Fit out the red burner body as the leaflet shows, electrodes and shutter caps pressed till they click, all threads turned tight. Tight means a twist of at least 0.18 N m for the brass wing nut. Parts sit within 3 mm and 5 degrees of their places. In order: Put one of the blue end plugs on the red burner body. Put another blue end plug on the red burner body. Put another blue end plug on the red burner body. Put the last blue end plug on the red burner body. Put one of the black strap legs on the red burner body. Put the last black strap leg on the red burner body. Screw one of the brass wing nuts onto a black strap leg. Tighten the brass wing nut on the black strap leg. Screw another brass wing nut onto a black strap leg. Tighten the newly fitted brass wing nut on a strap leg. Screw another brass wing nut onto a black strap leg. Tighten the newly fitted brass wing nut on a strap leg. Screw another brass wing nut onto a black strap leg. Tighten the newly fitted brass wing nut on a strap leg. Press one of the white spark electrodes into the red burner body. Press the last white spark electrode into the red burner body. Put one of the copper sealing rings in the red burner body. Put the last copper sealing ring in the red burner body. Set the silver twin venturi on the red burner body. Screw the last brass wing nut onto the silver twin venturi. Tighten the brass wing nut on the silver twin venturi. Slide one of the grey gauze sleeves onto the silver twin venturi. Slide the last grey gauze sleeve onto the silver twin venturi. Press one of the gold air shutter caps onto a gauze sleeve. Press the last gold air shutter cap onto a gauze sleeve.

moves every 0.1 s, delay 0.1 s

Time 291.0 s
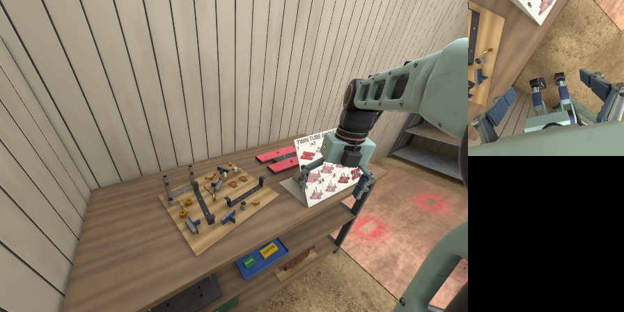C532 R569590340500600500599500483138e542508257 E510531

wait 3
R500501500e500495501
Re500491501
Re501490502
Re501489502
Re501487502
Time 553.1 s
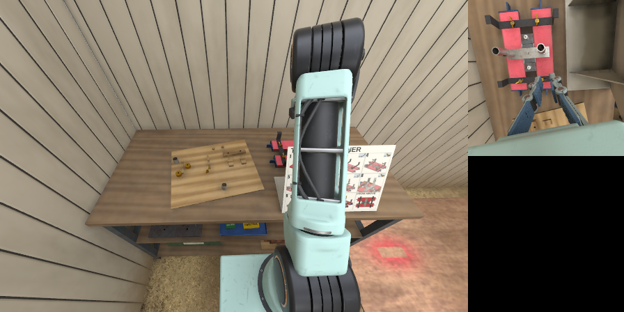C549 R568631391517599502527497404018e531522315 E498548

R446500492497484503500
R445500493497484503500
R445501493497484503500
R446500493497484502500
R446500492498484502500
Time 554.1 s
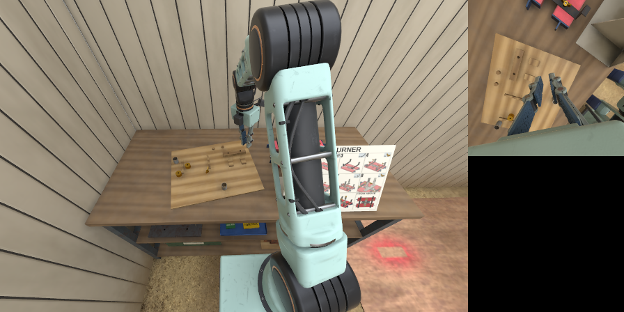C549 R510632383508600501577495436018e516518307 E498548

R451513494499485503500
R454520494499486503500
R457526494499488503500
R459532494500488502500
R462536496500489502500
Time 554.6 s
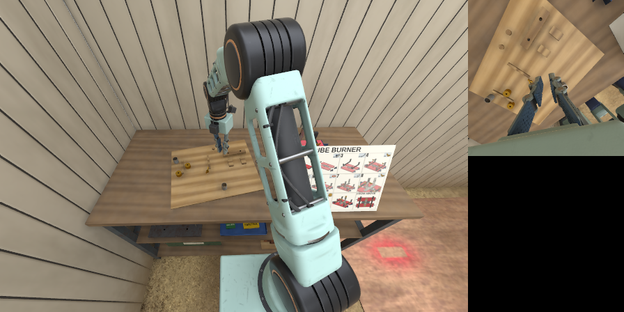C549 R481642379503600500592497461018e506525312 E498548

R465536496500490502500
R470532496500491502500
R479523496500493502500
R487514498
R494506500501498501500
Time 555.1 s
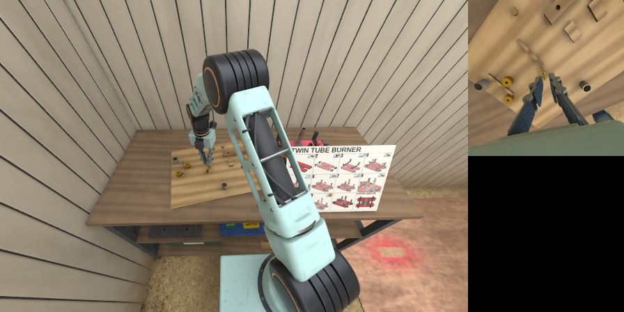C549 R466658377501600499597499476018e500533317 E498548

hold
hold
R501500500
R501501500
R500508500
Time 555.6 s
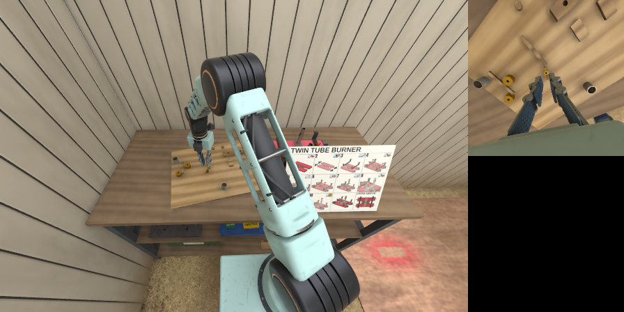C549 R464660377500600500598500478018e499534318 E498548

R500516501
R500522501
R501523501
R501519500
R500511500
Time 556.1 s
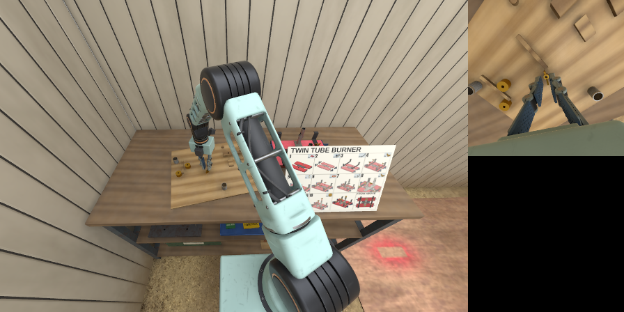C549 R465670377500600500597500478018e497540321 E498548

R500505500
hold
hold
R500500499500500500482
hold
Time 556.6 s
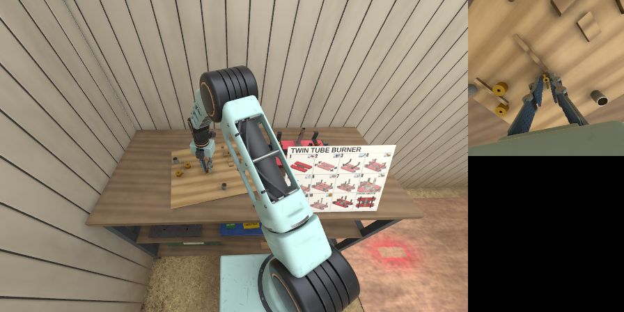C549 R465672377500600500597500478018e497541322 E498548

hold
hold
hold
hold
hold
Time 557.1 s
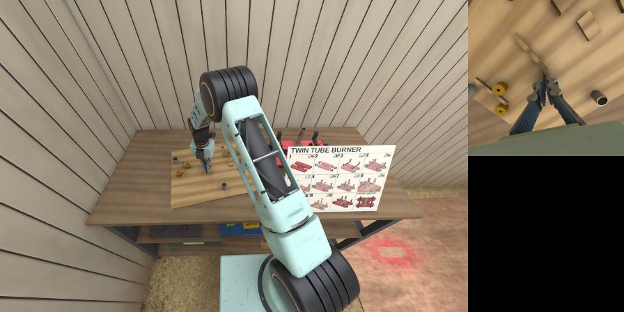C549 R465672377500600500597500478003e497541322 E498548

hold
R500494500
R501488501
R504481501499498500500
R510479502499495500500
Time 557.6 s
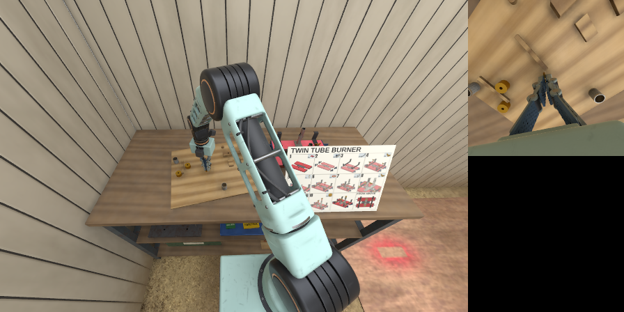C549 R465667377500600500598500479003e498538320 E498548

R524483506500487500500
R538490509500480500500
R547495512499476500500
R551497513499473500500
R551497512500473500500
